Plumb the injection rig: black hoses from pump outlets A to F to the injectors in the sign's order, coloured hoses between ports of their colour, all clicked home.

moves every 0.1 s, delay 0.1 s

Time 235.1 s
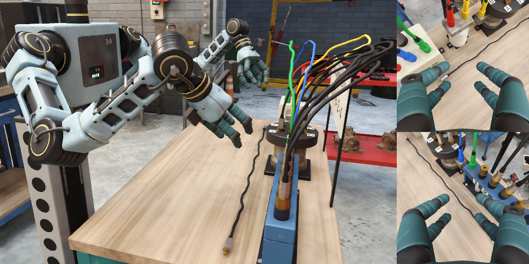C520 R521556407551575541558505419040t519472631i519528631m481528631r481472631e433558401 L556556534526583451417493444041t519529631i519472631m481471631r481528631e487558586

R498511480489485509500 L505515497512519504500e515477495
R499512481489485509500 L504515497512520503500e514478493
R500512481488486508500 L505515497512520502500
R500512482488486508500 L504515497512520501500
R500513483487486508500 L504515497513519501500
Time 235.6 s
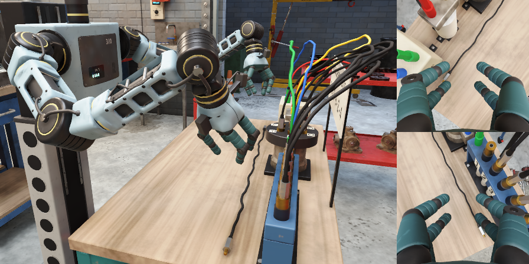C520 R521561399532586539573504432040t519472631i519528631m481528631r481472631e439548399 L558562532509591461406496467041t519529631i519472631m481471631r481528631e493548585

R500514484486486508500 L504515497513519501500
R501515486486487507500 L504515498513519500500
R501516487486487506500 L503516498512519499500
R501518488485487506500 L502516498512520498500
R500518490485487506500 L502515498512520497500
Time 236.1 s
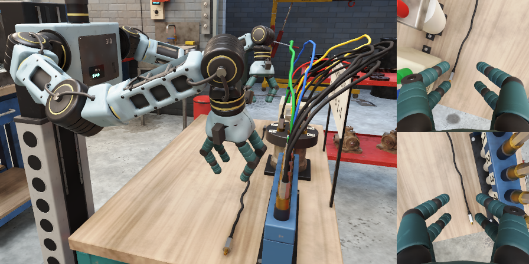C520 R521568391514595526586501448040t519472631i519528631m481528631r481472631e445540400 L560569532499597478400498496041t519529631i519472631m481471631r481528631e498543578

R500518493484487506500 L501514498513520497500
R500515496485489505500 L500512498512518497500
R500513499487491504500 L499510499510515497500
R499509500491494502500 L498507500506511498500
R499505501
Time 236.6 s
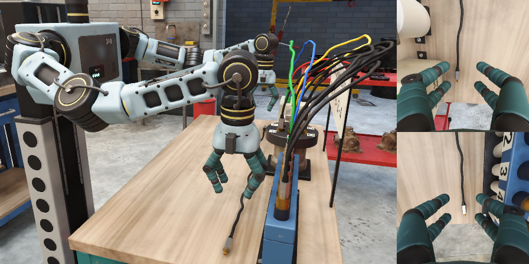C520 R521576387502600504594500466040t519472631i519528631m481528631r481472631e448539403 L561576531499600497404500527041t519529631i519472631m481471631r481528631e499542573

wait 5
L499499500
R499499501
hold
hold
R498504501500499500500t500507500i500493500m500493500r500507500 L499506500500499499500i500499500r500501500
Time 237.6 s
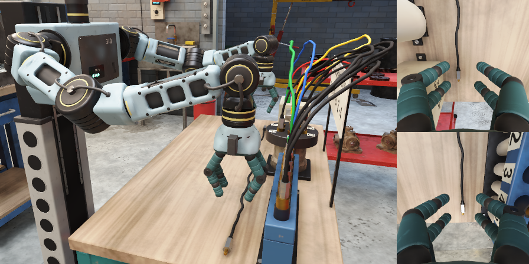C520 R522577387501600501595499469040t519472631i519528631m481528631r481472631e448540403 L561577531500600500405500531041t519529631i519472631m481471631r481528631e499542573

R498510500t500512500i500488500m500488500r500512500 L499513501
R498515500t500512500i500488500r500512500 L499520501501498500500
R498517499500499501500t500502500i500498500m500497500r500502500 L498523501501498500500
R498519500500498501500t500509497i500485495m500485495r500515495 L498524500500498500500
R497519499t500503500i500496500m500496500r500504500 L498524501500498499500
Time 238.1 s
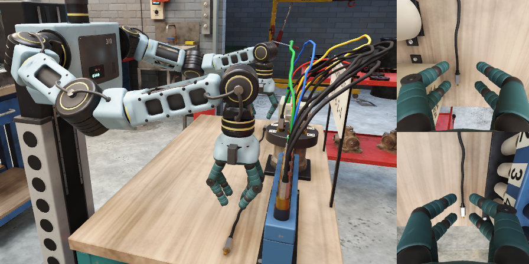C520 R521582387501600501595500470018t519483631i519518631m481518631r481482631e447541403 L561583531500600501404500530041t519529631i519471631m481471631r481529631e498544573

R497519499m500497501 L499524501500498499500
R497518499500499499500t500510496i500485493m500485494r500515493 L499523501500498499500
R498519500t500500501i500500501m500501500r500500501 L499521500500498500500
R498519500499498500500t500498501i500503501m500503501r500497501 L498519501
R498517500r500493503 L498517501
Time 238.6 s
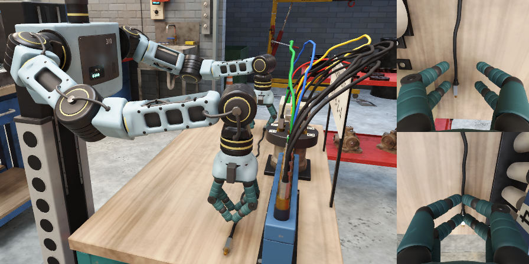C520 R521591386500600501596500472001t519490630i519507629m481508629r481492629e446545404 L561594531500600501404500526041t519529631i519471631m481471631r481529631e497549573

R498515500 L499514501
R498514500i500502501 L499510501
R498513500 L499507500
R499509501
hold
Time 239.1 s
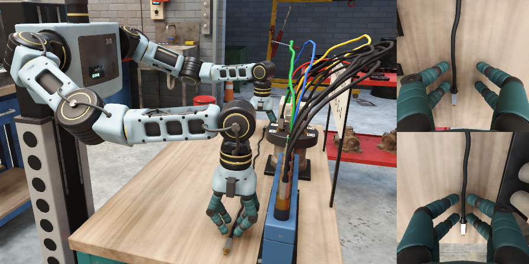C520 R521598386500600500596500473010t519487631i519513631m481513631r481487631e446547405 L561599531500600501403500526041t519529631i519471631m481471631r481529631e496551572

Lt500501500
R499500501 Lt500494500i500506500m500506500r500494500
Lt500488500i500512500m500512500r500488500
Li500512500m500512500r500488500
Lt500489500i500512500m500511500r500488500
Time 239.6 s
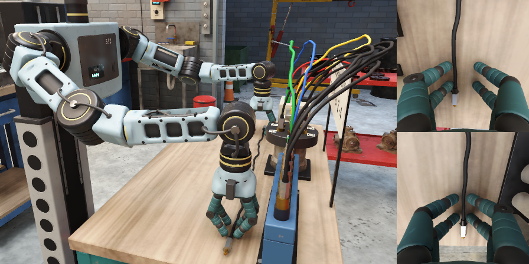C520 R521599386500600500596500473010t519487631i519513631m481513631r481487631e446547405 L561599531500600501403500526029t519522631i519477631m481478631r481522631e496550572

Lt500487495i500520492m500520492r500480492
Lt500475487i500537478m500537478r500463478
R499500501 L499503501t500469480i500543465m500543465r500457465
R499505500 L499505501t500478487i500532476m500535473r500465474
R498510500 L498509501t500482491i500526483m500530480r500470480
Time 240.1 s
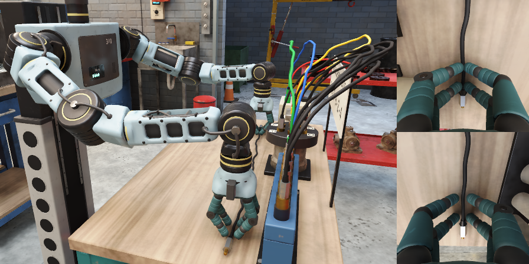C520 R521599386500600500596500473010t519487631i519513631m481513631r481487631e446547405 L561600531500600501403500526000t518508627i519494627m481492628r481509628e496551572

R499510501 L499510501
Rt500504500i500496500m500496500r500504500 L499510501t500479488i500531478m500534475r500466475
Lt500475484i500536471m500539468r500462469
Lt500475483i500536470m500539467r500461468
R500510500500500501500t500504500i500495500m500496500r500504500 Lt500474483r500461467
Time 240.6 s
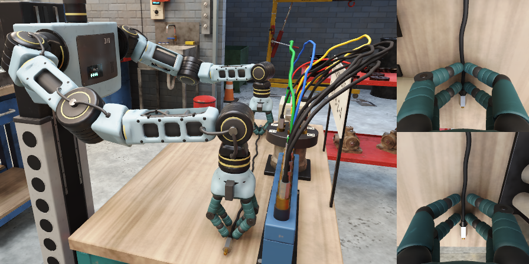C520 R521599386501600500596499473007t519490631i519513631m481511631r481489631e447547406 L561600531501600501404501526000t518508628i519493627m481492628r481509628e496551571

Rt500504500m500496500
Rt500504500i500495500m500496500r500504500
R499510500t500504500i500501500m500495500
Rt500504500i500501500
Rt500505500m500494500r500505500
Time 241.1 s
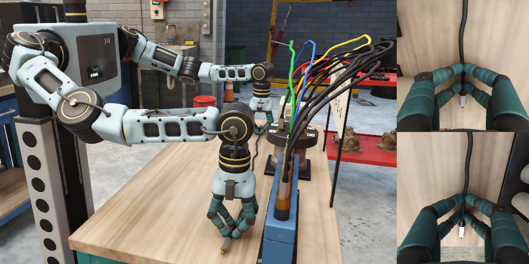C520 R521599386501600500596499473001t519494631i519512631m481509631r481489631e447547406 L561600531501600501404501526000t518508628i519493627m481492628r481509628e496551571

Rt500505500m500499500r500501500 Li500536469
Rt500507497i500488496m500488495r500511496
Rt500519488i500468482m500469480r500530481
Rt500529478i500455465m500456463r500543464
Rt500532474i500453459m500453457r500546458
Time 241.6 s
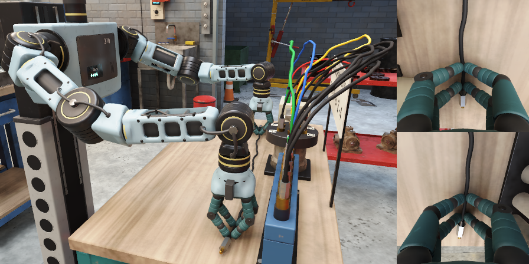C520 R520599386501600500596499473000t519497631i519513631m481509631r481491631e447547406 L561600531501600501404501526000t518508628i519493627m481492628r481508628e496551571

R500509500m500454457 L499509501
R499503500t500530475 L499503501
R499495500 L499495501
R499482500 L499482501
R499471500 L499471501
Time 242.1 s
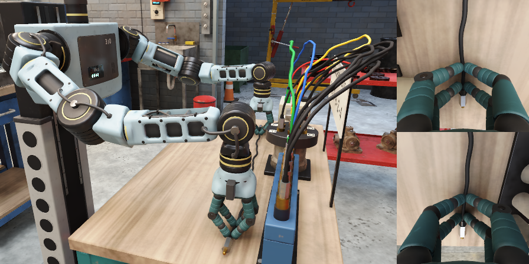C520 R521599386500600500596500473000t519498630i519511631m481508631r481491631e447547406 L561599531500600501403500526000t518508628i519493627m481492628r481509628e496551572

R497473501 L497473501
hold
hold
L500500500
L500500500
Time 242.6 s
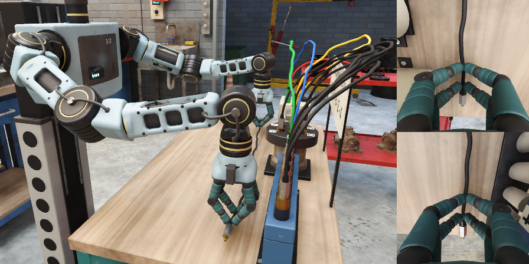C520 R521591386500600500596500473000t519498630i519511631m481508631r481491631e446545404 L561592531500600501403500526000t518508628i519493627m481492628r481509628e497549573

hold
hold
hold
hold
hold
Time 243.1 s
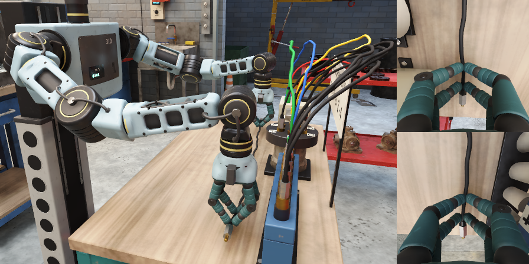C520 R521591386500600500596500473000t519498630i519511631m481508631r481491631e446545404 L561592531500600501403500526000t518508628i519493627m481492628r481509628e497548573

R495493501502502499500 L496492502497498500500
R492486502505505498500 L492484503494496501500
R489478502508508497500 L488476503490493502500e497498517
R488474504511511496500e490499489 L486471503486491503500
R487471504513514495500e487499487 L485467502483489503500
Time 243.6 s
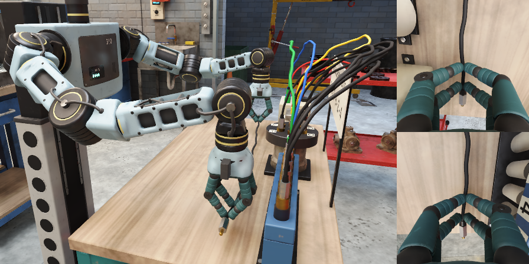C520 R519588386502600505595500469000t519498630i519511631m481508631r481491631e444546402 L559588532500600495402501522000t518508628i519493627m481492628r481509628e496549576

R487470506515515494500 L484465501481487503500
R487468506515516493500 L483464499480486502500
R487468507515516493500e482503488 L483463497480486501500
R488468507514516492500e479502486 L483463494480486500500
R489468509514516491500e476500484 L484464491481486500500
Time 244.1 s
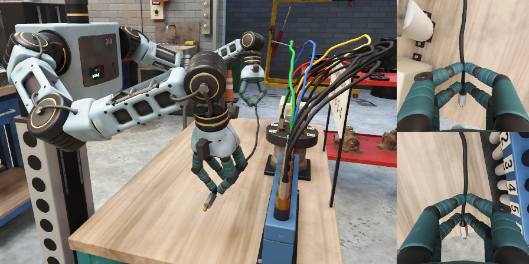C520 R514573389516596525584500446000t519498630i519511631m481508631r481491631e437547396 L552571531501594465400502501000t518508628i519493627m481492628r481509628e492550586

R491468510514516490500e475500485 L485466489481487499500
R492468511514516490500e476503489 L486466486481487498500
R493468512514516489500e478506492 L486468483482487497500
R495468513513516488500 L487469480482487496500
R497469515512516487500 L489471476483487496500
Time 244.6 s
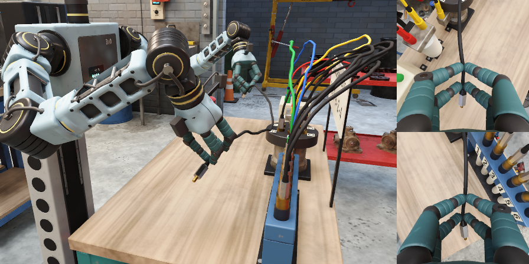C520 R511559394538585536569501427000t519498630i519511631m481508631r481491631e426548390 L546556524513581443402502480000t518508628i519493627m481492628r481509628e487554592

R500470516511516487500 L490472473483488495500
R503471517510516487500 L492475471484488494500
R505472518510516486500 L494478469484489494500
R508473519509516486500e496518509 L496481467484489493500
R512476520509516485500 L498483465485489493500
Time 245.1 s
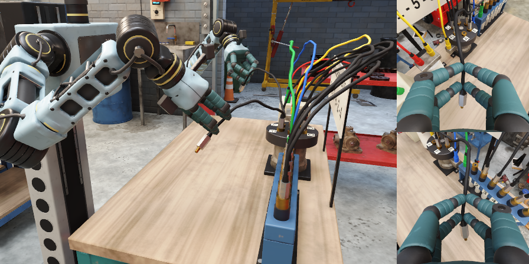C520 R513546401562570536549501413000t519498630i519511631m481508631r481491631e418553390 L543545512531563429408502462000t518508628i519493627m481492628r481509628e484560591

R516479520508516485500 L499486464486489492500
R520482520507516484500 L501489463486489492500
R523486519506516484500 L503492462486490492500
R526490519505516483500 L505495462487490491500
R529495516504516483500 L508499462488490491500
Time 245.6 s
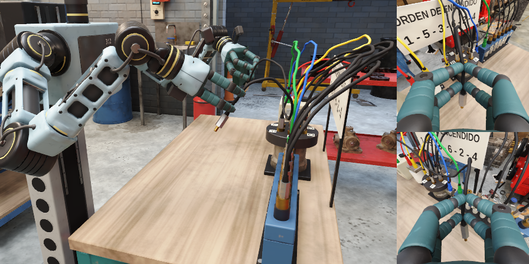C520 R522538409583550525527502404000t519498630i519511631m481508631r481492631e419561395 L544539495549544424415502447000t518508628i519493627m481492628r481509628e482566583

R530499514503516483500 L510502463489490491500
R531504512502516483500 L512504464489490491500
R531507510502516483500 L514507465490490490500
R532510507501516483500 L516510466490490490500
R531513504500516483500 L518513468491490490500
